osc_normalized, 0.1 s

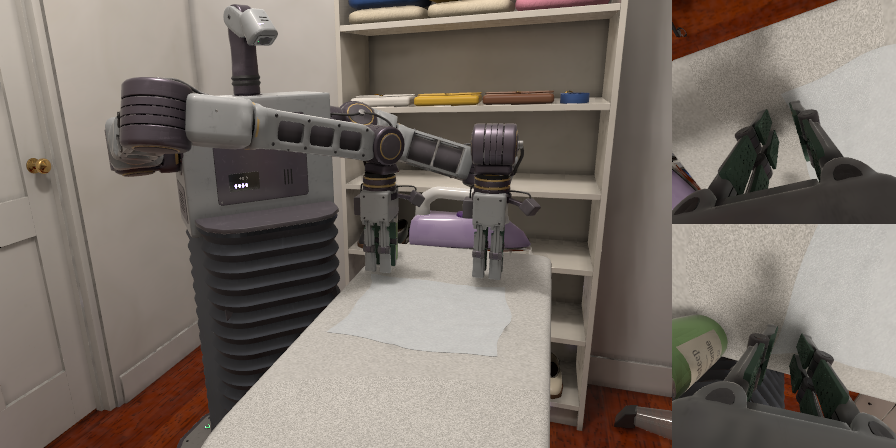R 357 166 919, 0 0 -100, 72 -69 0, 28. L 486 327 919, -2 0 -100, 71 -70 -1, 27. Camera 1228 -286 1283, -89 36 -28, 39 92 -4

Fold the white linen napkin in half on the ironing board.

[0.000, 0.000, 0.000, 0.000, 0.000, 0.000, 0.49, 0.030, -0.020, -0.014, 0.000, 0.000, 0.000, 0.52]
